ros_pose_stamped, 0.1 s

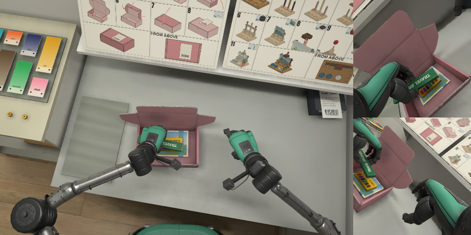R 519 -159 994, 25 10 -96, 89 36 27, 41, tips 15 8 124, 15 85 125, 6 44 74, -10 40 66, -21 39 60. L 528 77 939, 1 -6 -100, -98 20 -3, 25, tips 15 -26 124, 21 -65 125, 4 -65 125, -12 -65 122, -28 -62 109. Base. Camera 286 15 2018, 30 1 -95, 3 -100 0
right_pose: {position: {x: 0.5190, y: -0.1592, z: 0.9941}, orientation: {x: 0.554, y: 0.822, z: 0.110, w: 0.077}}
right_gripper: {position: 0.0414}
right_thumb: {thumb_x: 0.0152, thumb_y: 0.0081, thumb_z: 0.1244}
right_index: {index_x: 0.0154, index_y: 0.0854, index_z: 0.1253}
right_middle: {middle_x: 0.0060, middle_y: 0.0436, middle_z: 0.0742}
right_ring: {ring_x: -0.0096, ring_y: 0.0402, ring_z: 0.0662}
right_little: {little_x: -0.0209, little_y: 0.0387, little_z: 0.0597}
left_pose: {position: {x: 0.5279, y: 0.0767, z: 0.9385}, orientation: {x: 0.631, y: -0.775, z: 0.026, w: 0.012}}
left_gripper: {position: 0.0246}
left_thumb: {thumb_x: 0.0151, thumb_y: -0.0258, thumb_z: 0.1239}
left_index: {index_x: 0.0206, index_y: -0.0654, index_z: 0.1252}
left_middle: {middle_x: 0.0036, middle_y: -0.0654, middle_z: 0.1250}
left_ring: {ring_x: -0.0123, ring_y: -0.0652, ring_z: 0.1218}
left_little: {little_x: -0.0278, little_y: -0.0618, little_z: 0.1094}
base: {forward: 0.0000, left: 0.0000, turn_left: 0.000}

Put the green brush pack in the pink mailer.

right_pose: {position: {x: 0.5191, y: -0.1594, z: 0.9940}, orientation: {x: 0.554, y: 0.822, z: 0.111, w: 0.076}}
right_gripper: {position: 0.0409}
right_thumb: {thumb_x: 0.0151, thumb_y: 0.0082, thumb_z: 0.1244}
right_index: {index_x: 0.0154, index_y: 0.0856, index_z: 0.1253}
right_middle: {middle_x: 0.0060, middle_y: 0.0436, middle_z: 0.0741}
right_ring: {ring_x: -0.0096, ring_y: 0.0403, ring_z: 0.0656}
right_little: {little_x: -0.0207, little_y: 0.0386, little_z: 0.0598}
left_pose: {position: {x: 0.5360, y: 0.0519, z: 0.9211}, orientation: {x: 0.702, y: -0.711, z: 0.027, w: 0.009}}
left_gripper: {position: 0.0098}
left_thumb: {thumb_x: 0.0148, thumb_y: -0.0422, thumb_z: 0.1191}
left_index: {index_x: 0.0202, index_y: -0.0557, index_z: 0.1223}
left_middle: {middle_x: 0.0039, middle_y: -0.0603, middle_z: 0.1232}
left_ring: {ring_x: -0.0129, ring_y: -0.0639, ring_z: 0.1218}
left_little: {little_x: -0.0278, little_y: -0.0624, little_z: 0.1094}
base: {forward: 0.0001, left: 0.0000, turn_left: 0.000}
